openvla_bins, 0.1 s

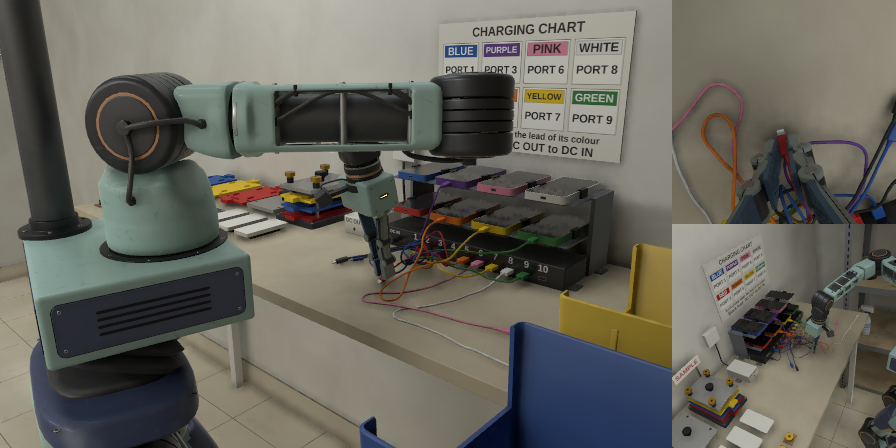R 88 78 1075, 22 89 39, -53 -23 82, 11. Base. Camera 417, -3 -96 -28

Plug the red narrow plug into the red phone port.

127 123 129 127 138 134 0 128 128 128
